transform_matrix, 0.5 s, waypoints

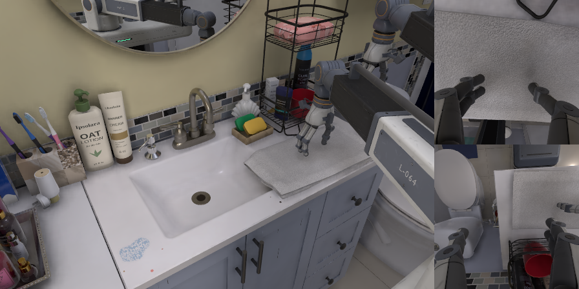R 609 -342 180, 0 0 -100, 0 100 0, 126, tips 0 -75 146, 12 74 147, -12 74 147. L 596 -112 44, 1 0 -100, 0 -100 0, 74, tips 0 46 146, 12 -45 147, -12 -45 147. Camera 60 578 630, 70 -43 -58, -53 -85 -1
right matrix: -1.000 0.000 -0.002 0.609 0.000 1.000 0.000 -0.342 0.002 0.000 -1.000 0.180; gripper: 0.126; thumb: 0.000 -0.075 0.146; index: 0.012 0.074 0.147; middle: -0.012 0.074 0.147
left matrix: 1.000 0.000 0.009 0.596 0.000 -1.000 -0.002 -0.112 0.009 0.002 -1.000 0.044; gripper: 0.074; thumb: 0.000 0.046 0.146; index: 0.012 -0.045 0.147; middle: -0.012 -0.045 0.147

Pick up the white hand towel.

right matrix: -1.000 0.000 -0.001 0.609 0.000 1.000 0.000 -0.342 0.001 0.000 -1.000 0.180
left matrix: 1.000 0.000 0.010 0.596 0.000 -1.000 -0.002 -0.112 0.010 0.002 -1.000 0.024
